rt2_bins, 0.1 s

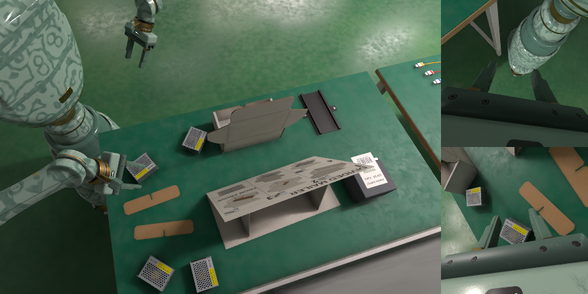R 509 -143 936, 45 41 -80, 22 -91 -34, 51. L 248 257 915, -15 -56 -81, -97 26 0, 62. Base. Camera 829 -307 1737, -15 40 -90, 91 40 3

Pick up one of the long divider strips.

0 136 112 121 119 119 137 126 128 128 128 128 128 128 111 128 128 128
